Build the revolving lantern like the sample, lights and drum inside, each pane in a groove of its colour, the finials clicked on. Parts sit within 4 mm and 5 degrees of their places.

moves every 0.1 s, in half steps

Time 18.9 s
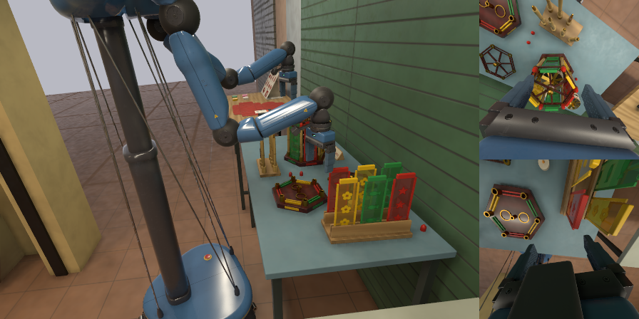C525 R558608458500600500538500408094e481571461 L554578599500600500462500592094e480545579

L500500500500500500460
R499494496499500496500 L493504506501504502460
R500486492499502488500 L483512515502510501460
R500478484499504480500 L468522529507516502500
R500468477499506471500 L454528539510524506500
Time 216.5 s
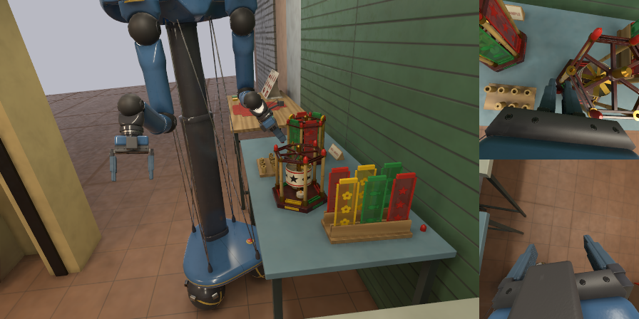C525 R409591425500585448409478465094e409576527 L538609534556583500498501400017e499571615

L490436416500510500500
L490452406500510500500
L488466400499510498500
L485482396498510501500
L481494395498510501500
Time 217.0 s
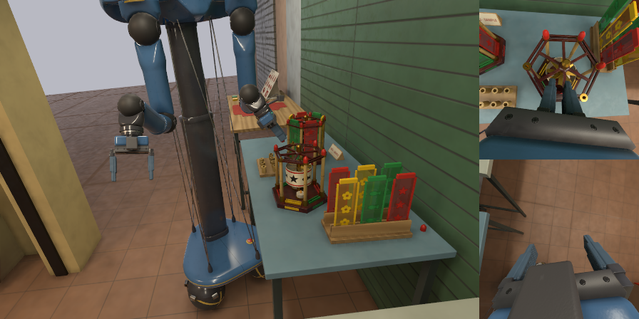C525 R409591425500585448409478465094e409576527 L534600507555583494489500401017e502576589

L478502402498512501500
L478508417499512502500
L486520446499508502500
L493528475498506501500
L498524494
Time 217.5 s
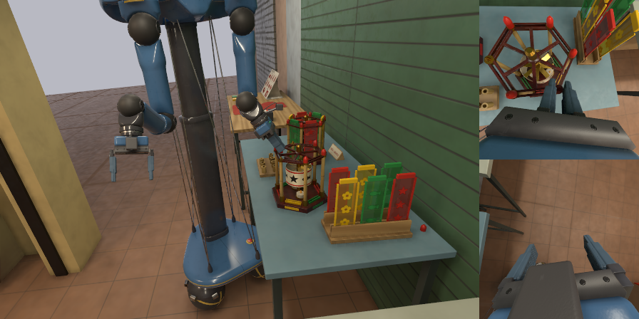C525 R409591425500585448409479465094e409576527 L530604490554583489481500402017e501576574

L500516500
L501508502
hold
hold
hold
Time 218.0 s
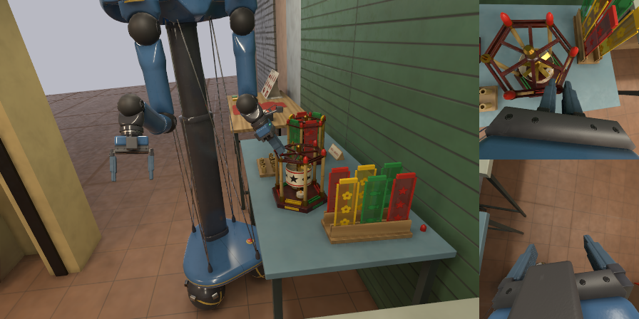C525 R409591425500585448409479465094e409576527 L530606491554583489481500402017e501576575

hold
hold
L498502501501500502500
L498506501
L498510501501500502500
L501510502
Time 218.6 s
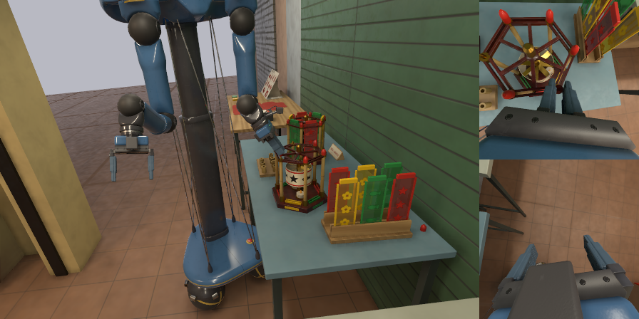C525 R409591425500585448409479465094e409576527 L530607491553584489481500402017e501576575

L501510502
L500510500
L500510500
L500510500
L500510500
